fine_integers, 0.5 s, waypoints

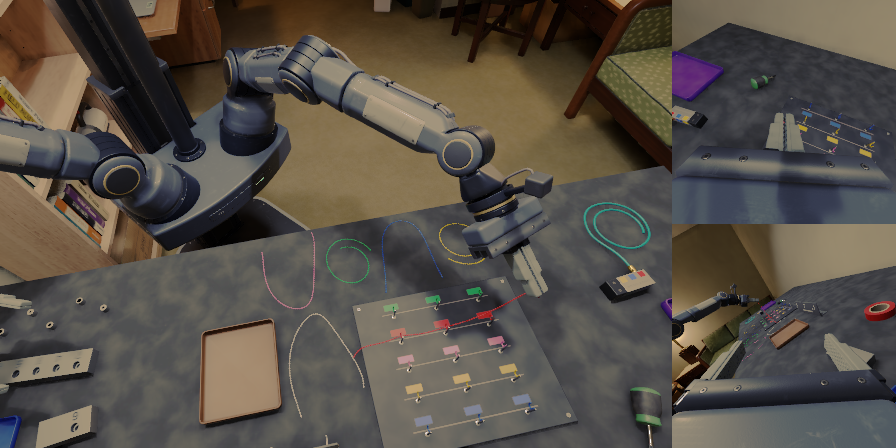R 290 -498 954, 86 50 -7, 43 -80 -42, 110. L 844 48 964, 79 -30 -53, -35 -94 0, 2. Camera 781 -297 1467, -39 42 -82, 77 63 -5
28957,-49779,95442,-19259,-960,-15937,11000,84418,4780,96367,25621,-4673,14201,223

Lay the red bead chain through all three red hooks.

28967,-49780,95439,-19256,-975,-15951,11000,86904,7620,88782,26501,-3629,13964,601
